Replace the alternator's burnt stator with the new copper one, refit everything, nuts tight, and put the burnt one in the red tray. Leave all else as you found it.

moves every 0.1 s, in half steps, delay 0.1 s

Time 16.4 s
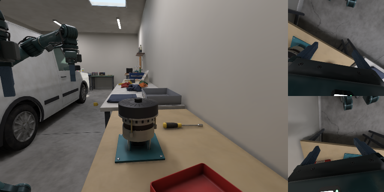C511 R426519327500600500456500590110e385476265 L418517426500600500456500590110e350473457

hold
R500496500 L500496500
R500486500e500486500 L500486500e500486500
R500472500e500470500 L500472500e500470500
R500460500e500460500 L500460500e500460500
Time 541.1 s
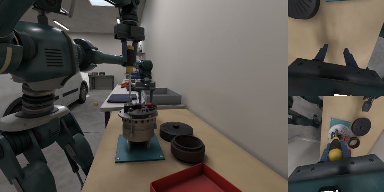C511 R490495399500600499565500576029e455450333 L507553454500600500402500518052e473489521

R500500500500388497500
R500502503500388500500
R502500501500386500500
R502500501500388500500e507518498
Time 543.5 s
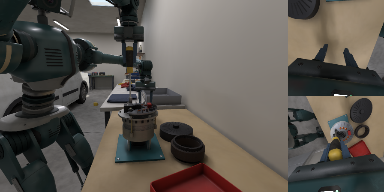C511 R490496399500600499598500479029e452444334 L506553454500600500402500518052e473489521

R501510498500616503500e487474508
R500510500500616503500e486474509
R498510499499616502500e483474512
R498510499499616504500e483474512
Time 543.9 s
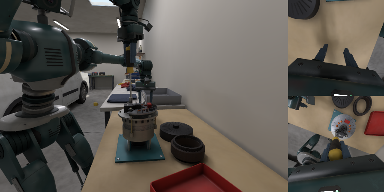C511 R490496399500600500550500413029e449438335 L507553454500600500402500518052e473489521

R500510500499616504500e484472515
R499510502499614504500e482472517
R497510500500616503500e478472519
R497510500500616503500e478472519
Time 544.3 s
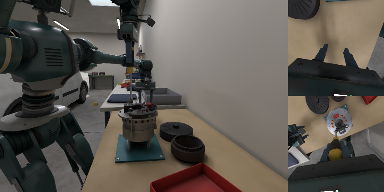C511 R490496399500600500459501409029e444431339 L507553454500600500402500518052e473489521

R499510502502614504500e480474523
R500510503502616504500e479472527
R500510503500614503500e477472530
R502510501502616501500e476474532
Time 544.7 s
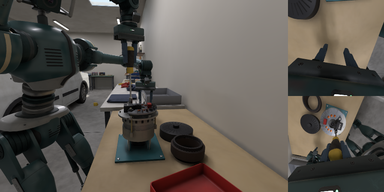C511 R490497399500600500405500469029e439425344 L507553454500600500402500518052e473488521

R502508501502608501500e474476531
R502500501502568501500
R502494501501520498500
R500492500501460498500
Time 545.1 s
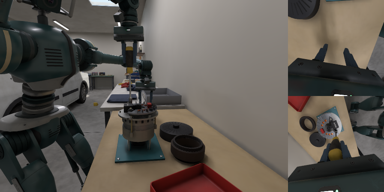C511 R490496399501600501400501503029e436422349 L507553454500600500402500518052e473489521

R500492500501414498500
R500498500501392498500
R500500500500388497500
R500500500498388499500
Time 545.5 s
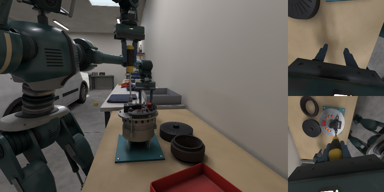C511 R490496399500600501427501432029e441427342 L507553454500600500402500518052e473488521

R500500500500386500500e523528480
R500500500501388498500
R500500500501388498500
R500500500500386497500
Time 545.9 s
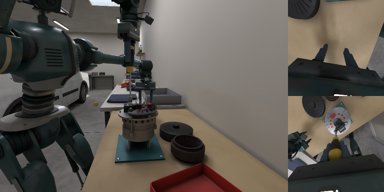C511 R490495399499600501492501400029e446434337 L507553454500600500402500518052e473488521

R500502500500388497500
R499502502500388500500e517526490
R500500500500388500500
R500500500501386498500
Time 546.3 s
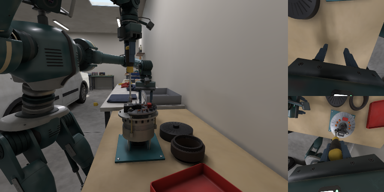C511 R490496399499600499568500427029e450440335 L507553454500600500402500518052e473488521

R500500500501386498500
R500500500501388498500e514524495
R500500500500388500500
R500500500498386499500
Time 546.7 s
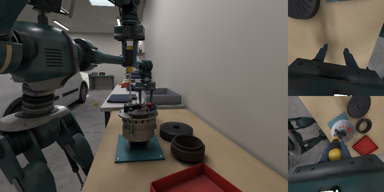C511 R490495399499600499600501502029e453446333 L507553454500600500402500518052e473489521

R500502500501386498500
R499502502501388498500e511522496
R499500502500388500500
R500500503500388500500
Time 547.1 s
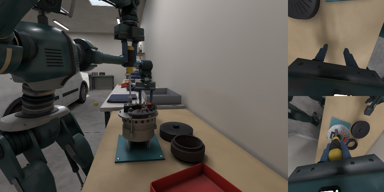C511 R490496399500600499557501582029e456451332 L507553454500600500402500518052e473489521

R502500501501388498500e510522497
R500500500501388498500
R500500500500388497500
R502500501498388499500e507518500
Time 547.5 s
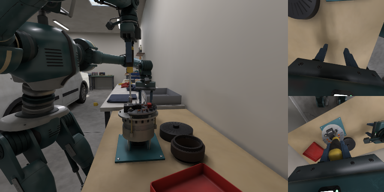C511 R490496399502600500477501597029e458456332 L507553454500600500402500518052e473488521

R502500501500394500500
R500506500500434500500
R500512500500476500500
hold
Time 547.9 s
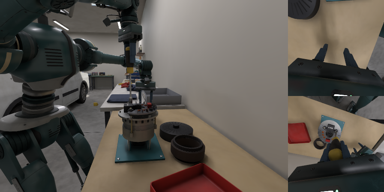C511 R490496399501600500441501581029e459459332 L507553454500600500402500518052e473488521

R500510500
hold
hold
R500510500499548502500
R500510500499594502500
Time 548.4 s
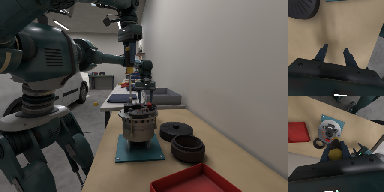C511 R490496400502600500460501592029e459458332 L507553454500600500402500518052e473488521

R500510500499614502500e491480498
R500510497500614503500e490478497
R500510497500614503500
R500510500499614502500
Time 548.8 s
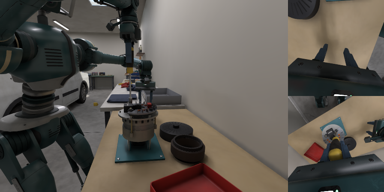C511 R490496399501600499541500591029e457454332 L507553454500600500402500518052e473489521

R500510500499616502500
R500510500499614502500
R498510499500616503500
R498510499500616503500e489476502
